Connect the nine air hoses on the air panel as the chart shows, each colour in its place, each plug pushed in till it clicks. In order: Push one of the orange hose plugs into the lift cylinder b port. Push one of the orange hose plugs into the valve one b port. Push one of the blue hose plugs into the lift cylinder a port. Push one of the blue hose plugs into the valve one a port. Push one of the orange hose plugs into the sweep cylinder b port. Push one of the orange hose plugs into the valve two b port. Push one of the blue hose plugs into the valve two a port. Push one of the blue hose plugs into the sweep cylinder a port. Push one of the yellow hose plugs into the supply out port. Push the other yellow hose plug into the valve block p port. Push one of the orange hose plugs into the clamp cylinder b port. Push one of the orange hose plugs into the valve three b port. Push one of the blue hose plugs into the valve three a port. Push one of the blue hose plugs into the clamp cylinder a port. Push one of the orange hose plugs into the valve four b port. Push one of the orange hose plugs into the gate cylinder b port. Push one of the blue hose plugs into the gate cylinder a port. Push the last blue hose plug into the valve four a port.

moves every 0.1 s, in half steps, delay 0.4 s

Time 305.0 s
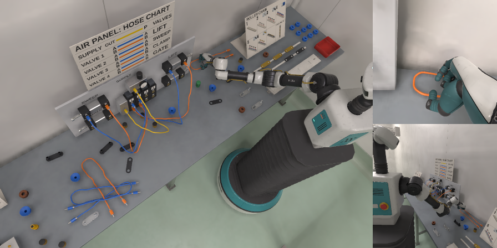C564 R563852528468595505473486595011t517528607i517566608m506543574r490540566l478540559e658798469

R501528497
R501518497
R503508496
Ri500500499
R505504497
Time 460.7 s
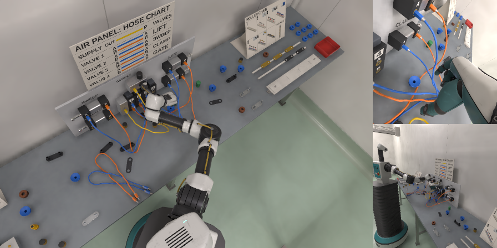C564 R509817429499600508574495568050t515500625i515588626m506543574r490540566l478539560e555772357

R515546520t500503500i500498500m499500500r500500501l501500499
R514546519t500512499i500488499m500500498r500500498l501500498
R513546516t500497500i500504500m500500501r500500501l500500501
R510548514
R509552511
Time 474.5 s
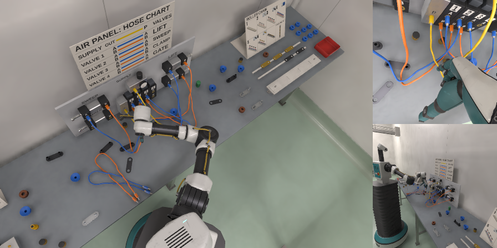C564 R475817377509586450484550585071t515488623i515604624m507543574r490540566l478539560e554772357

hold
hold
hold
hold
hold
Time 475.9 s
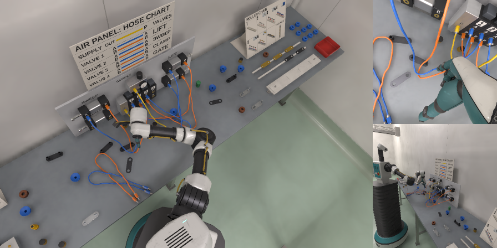C564 R471814371513585449468553579071t515488623i515604624m507543574r490540566l478539560e551774356

R446530440491460520500t500511491i500487484
R454526447493464517500t501514483i501489484
R470516465495478511500i502490490
R487506484t501511490i502490497
Rt501510496i502489499
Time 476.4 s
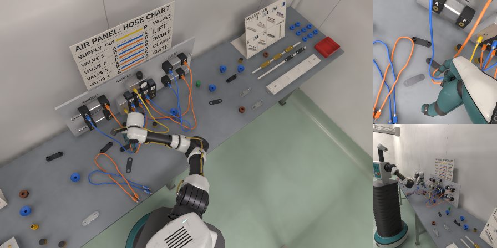C564 R461821359517583447440551561038t515508619i515580613m507543574r490540566l478539560e544790348

Rt501510499i501490500
Rt501509500i500495500
Rt501507500i500497500
Rt500499500l500500499 B499499500
Rt499496499i500496499m500500499r500500499 B496496502
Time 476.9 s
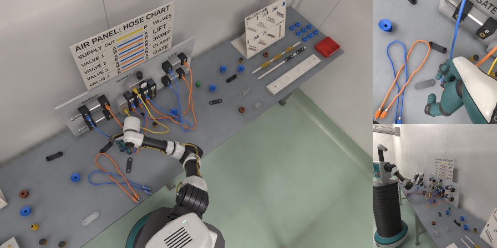C564 R458822356517583446434550556015t517525606i518565607m507543574r490540566l478539560e540795344

Rt500501500i500499500m499500500r499500500 B491492504
B486488506
Rm500500501 B482483508
Rt500500499i500499500 B478479510
Rt500501500i500501501 B475476512
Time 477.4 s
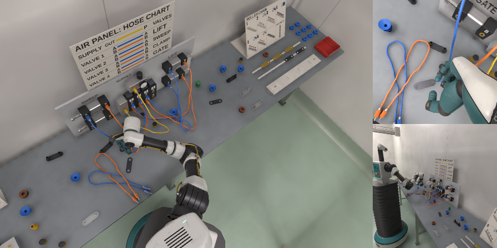C564 R459823357518583447434550556011t517527606i518562607m506543574r490540566l478539559e542794346

Ri500501500 B472474513
Ri500501500 B469472514
B468470514
B467469515
B467469515
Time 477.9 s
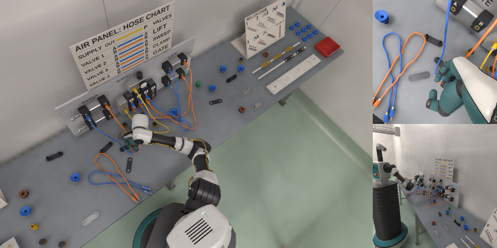C564 R470823361520583447432550553008t517530607i518564608m506543574r490540566l478539559e552794353

B468470515
B469471514
B470472513
B473475512
B477478511
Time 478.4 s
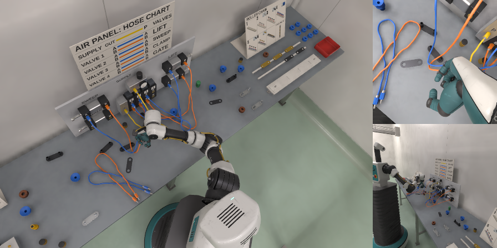C564 R485822367522583448429550550008t517530607i518564608m506543574r490540566l478539559e567795363

B481482509
B484486507
B489490505
B494494503
hold
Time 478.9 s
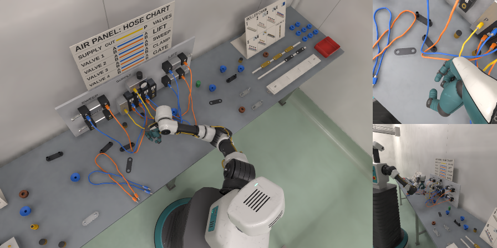C564 R497822372524583449427550547008t517530607i518564608m506543574r490540566l478539559e579795372

hold
hold
hold
hold
hold
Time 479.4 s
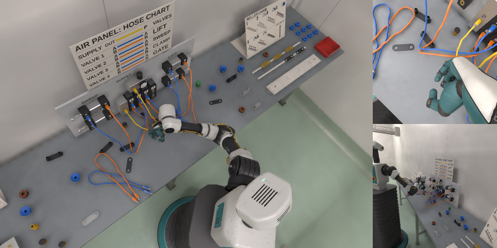C564 R499822373525583450427550546008t517530607i518564608m506543574r490540566l478539559e581795374

R489504479497490506500
R475514459493478510500
R460524437491466516500l501500500
R453530424490458520500
R446534410490452523500
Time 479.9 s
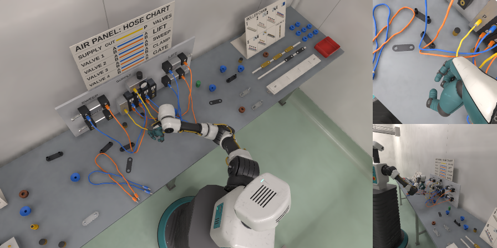C564 R499823373525583450426550545008t517530607i518564608m506543574r490540566l478539559e581795373

R445536403488450525500
R443538399488448525500
R442540398489446527500
R441542395490446529500
R446542396491446527500
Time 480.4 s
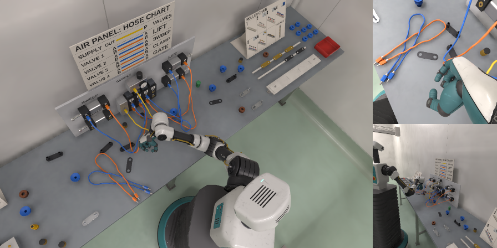C564 R488830355529583452409539512008t517531607i518564608m506543574r490540566l479539559e569808356

R449544396491446527500
R452542402494448527500
R459542414496452526500
R469536431497458524500
R478530450498464520500
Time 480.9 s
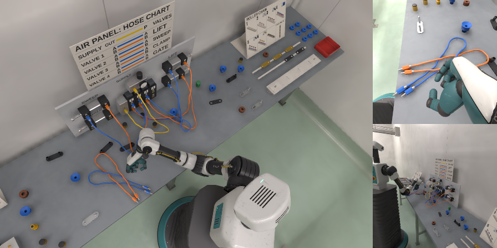C564 R473842329531585458408515463008t517531607i518564608m506543574r490540566l479539559e554813334

R487522467499472516500
R495512482500484508500
R500504492
hold
R501498499501500501500
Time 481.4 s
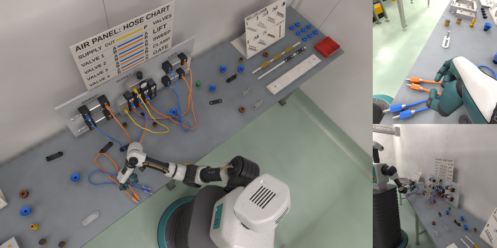C564 R467850316529589465422501437008t517531607i518564608m506543574r490540566l479539559e544811323

R501496499
hold
R505504494
R514518488501500501500
R520530483503500503500
R523534481504500504500
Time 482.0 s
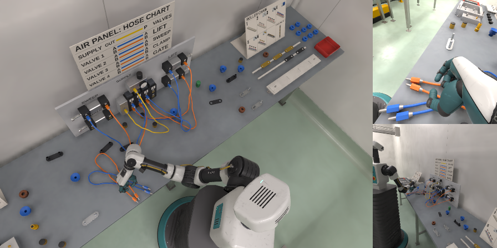C564 R466851315528590467424500435008t517531607i518564608m506543574r490540566l479539559e544811323

R522536482
R515534487
R508530494
R503524497501500501500
R503516497
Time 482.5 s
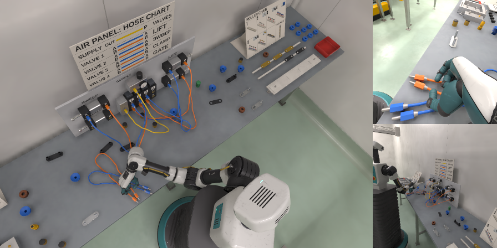C564 R470857313527591468424500435008t517531607i518564608m506543574r490540566l479539559e549813319

hold
R503504497
hold
hold
Ri499500501
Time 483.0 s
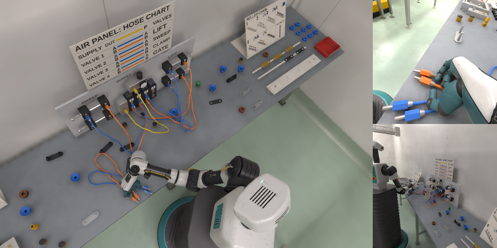C564 R471863312526591469424499435008t518530607i518563607m506543574r490540566l479539559e549814319

Rt500505500i500496501
hold
Ri501495500
Ri500495500
Ri500495500
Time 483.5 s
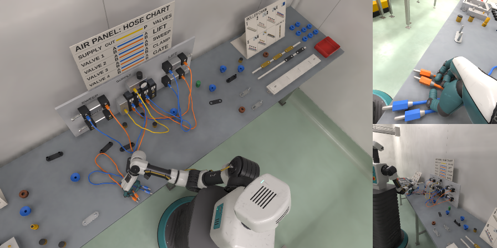C564 R471863312526591469424499435007t518530607i518563608m506543574r490540566l479539559e549814319

Rt499498499i500495500
Ri501495500
Ri500495500
Ri500495500
Ri500496500
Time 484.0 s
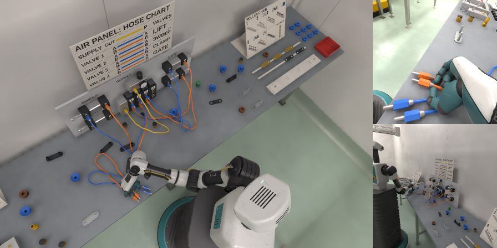C564 R471863312526591469424499435001t518534607i518557608m506543574r490540566l479539559e549814319

Rt500502500i501498499
Rt500508498i501494496m500500497r500500498l500500498
Rt501513495i503490493r501500497
Rt501513494i503488492m500500497l501500497
Rt501512494i503487492m500500497r500500497
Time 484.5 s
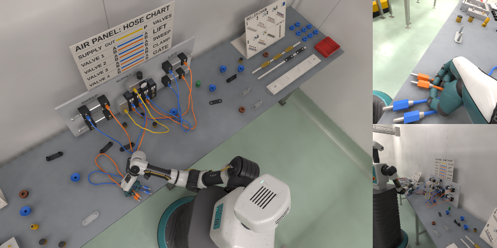C564 R471863311526591469424499435001t518532606i519552608m506543574r490540566l479539559e549814318

Rt501512494m500500497r500500497l501501498
Rm500500497l500500498
Rt501513494m500500497r500500497l500500498
Rm500500497l500500498
R504496498m500500497r500501497l500501498
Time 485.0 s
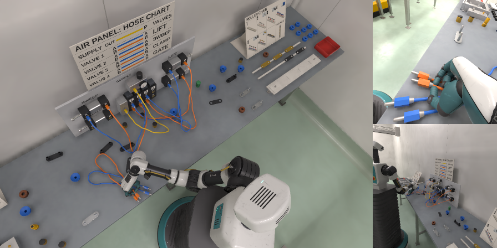C564 R471863311526591469424499435000t519536605i519552607m507544570r490540562l479539556e549814319

R504486498m500500497l500501498
R503474500m500500497r500501498l500501498
R501462499t501513493i503486491m500501498
R501452499r499501499l500501499
R500450497m500501499l500501499
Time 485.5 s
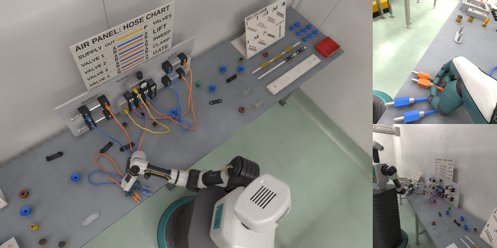C564 R471862312526591469424499435000t518536606i519552608m507544565r490541558l479540553e550814318

R500464497
R500482497r500501499
hold
R501496499r500502499
hold
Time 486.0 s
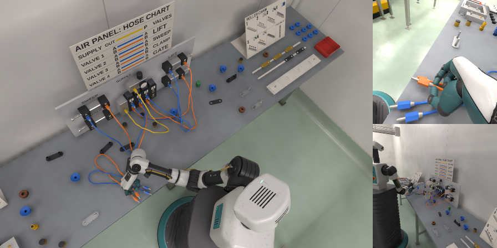C564 R471854312526591469424500435000t518536606i519551608m507545563r490541557l478542551e550814318

R497496492494498503500
R486494479485494505500
R473488467472492510500
R463482461462492514500
R450466465456496519500
R438444476449504521500
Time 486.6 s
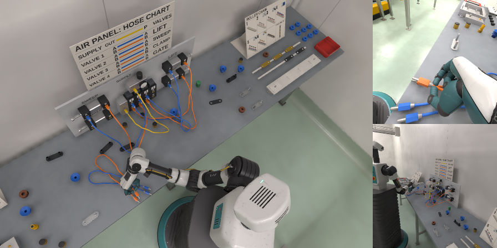C564 R470852310525590466425496434000t518536606i519551608m507545563r490543556l478542551e549814319

R428418496448512518500
R426402519455520511500
R432392538466524504500
R439386550474524498500
R446384556480524495500
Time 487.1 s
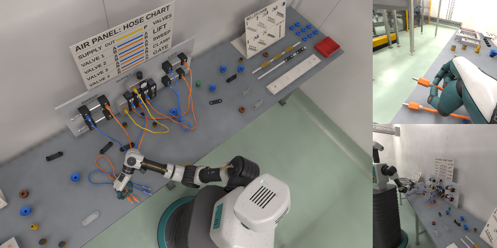C564 R459845303516577439429466439000t518536606i519551608m507545563r490543556l478542551e541808327

R450382560483524492500
R459382560484522491500
R465376560484520491500
R472376558484520491500
R476374556483520492500
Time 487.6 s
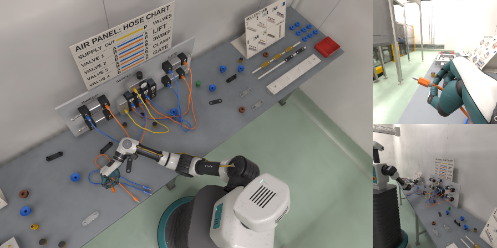C564 R443818313502560420420453463000t518536606i519551608m507545563r490543556l478542551e535801338

R480374555481518494500
R483372552478516494500
R485372552477514495500
R487370553473512497500
R487374553469510499500
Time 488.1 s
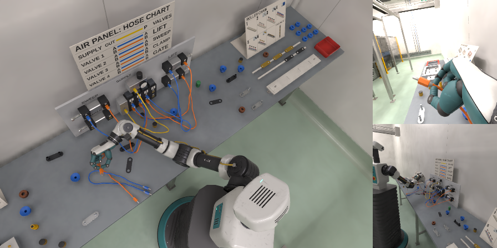C564 R433786329491547412411456485000t518536606i519551608m507545563r490543556l478542551e532793348

R487374556463508502500
R486376554459506503500
R487374550459504503500
R492370539459502500500
R498366523462500495500
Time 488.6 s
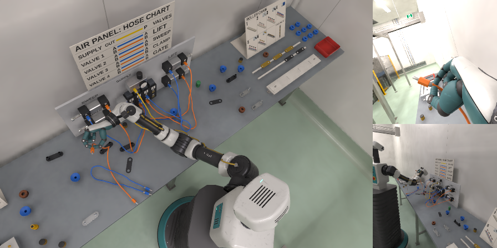C564 R430759340484529406410457502000t518536606i519551608m507545563r490543556l478542551e528782357

R504362504467498489500
R513362485474498484500
R524362471478498483500
R535366462478498483500
R545370457479498484500
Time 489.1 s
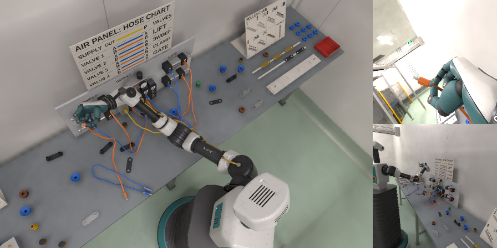C564 R427728351482497402409462517000t518536606i519551608m507545563r490543556l478542551e524770361

R552374455478500485500
R556384456480502487500
R558398461481502491500
R554414465483502495500
R548432471484500496500
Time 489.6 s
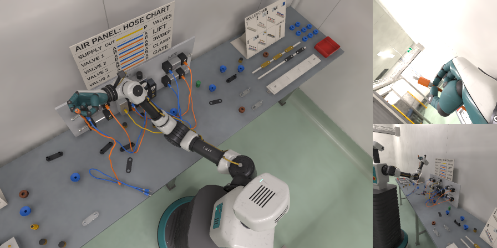C564 R434696344482482403405478521000t518536606i519551608m507545563r490543556l478542551e521765359

R536454479489500498500
R519476488
hold
R501496496
hold
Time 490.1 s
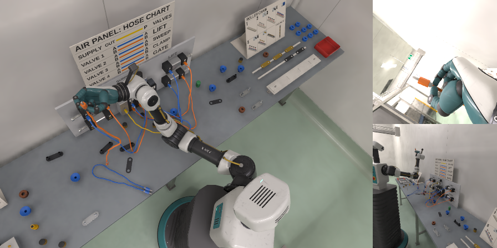C564 R447674336479469407404488525000t518536606i519551608m507545563r490543556l478542551e518763357

hold
R504496496
R505496494
R507496495
R505496494
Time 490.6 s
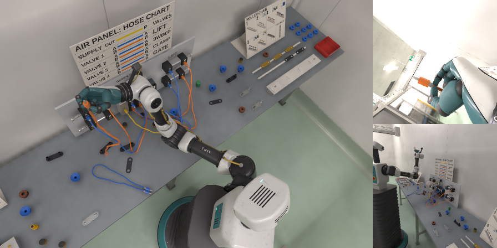C564 R447673336479468408404489526000t518536606i519551608m507545563r490543556l478542551e518763357

hold
hold
hold
hold
hold
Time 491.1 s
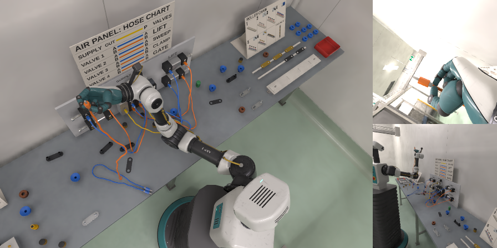C564 R448673336479468408404488525000t518536606i519551608m507545563r490543556l478542551e518763357

hold
hold
hold
hold
hold
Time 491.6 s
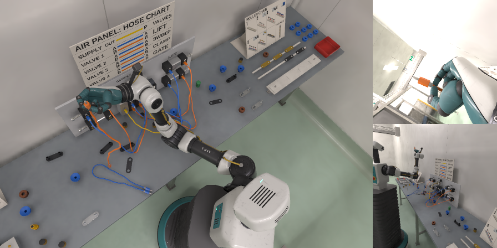C564 R448673336479468408404488525000t518536606i519551608m507545563r490543556l478542551e518763357

hold
hold
hold
hold
hold
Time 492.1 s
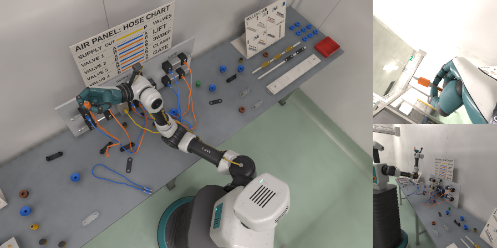C564 R448673336479468408404488525000t518536606i519551608m507545563r490543556l478542551e518763357

hold
hold
hold
hold
hold
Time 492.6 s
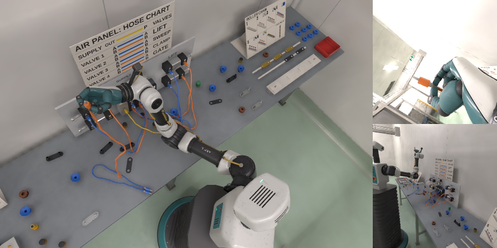C564 R448673336479468408404488525000t518536606i519551608m507545563r490543556l478542551e518763357

hold
hold
hold
hold
hold
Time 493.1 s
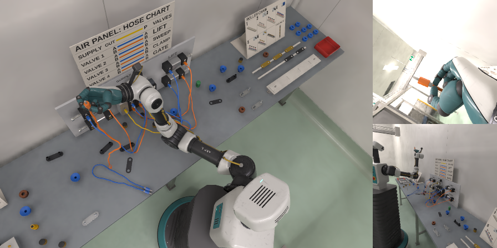C564 R448673336479468408404488525000t518536606i519551608m507545563r490543556l478542551e518763357

hold
hold
hold
hold
hold
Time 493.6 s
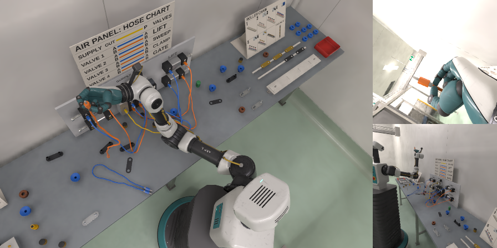C564 R448673336479468408404488525000t518536606i519551608m507545563r490543556l478542551e518763357

hold
hold
hold
hold
hold
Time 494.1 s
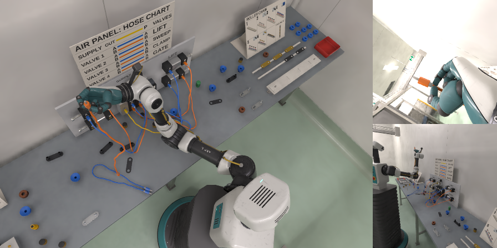C564 R448673336479468408404488525000t518536606i519551608m507545563r490543556l478542551e518763357

hold
R525490488501494490500
R551482479503488479500
R577476472507486466500
R588482469509488457500
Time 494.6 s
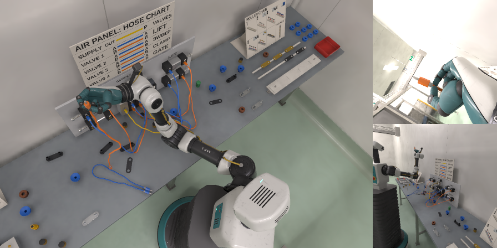C564 R448673336479468408404488525000t518536606i519551608m507545563r490543556l478542551e518763357

R592494473509494449500
R591510480509500443500
R583528492510508441500
R572544501510514441500
R560562511509520443500
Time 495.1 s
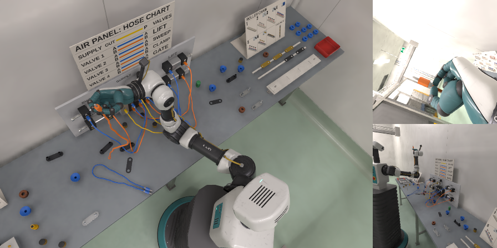C564 R464671331479477405403515517000t518536606i519551608m507545563r490543556l478542551e521756364

R550576519507522444500
R541592526506522446500
R534608528507520444500
R525620529506514446500
R518628525505508450500
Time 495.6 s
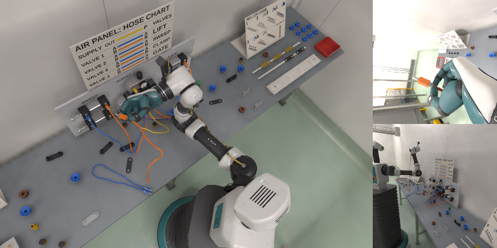C564 R479684332461497408423556531000t518536606i519551608m507545563r490543556l478542551e531751375

R514632521501502452500
R512632514498496455500
R515632511494492456500
R517636508491488459500
R522634506487488461500
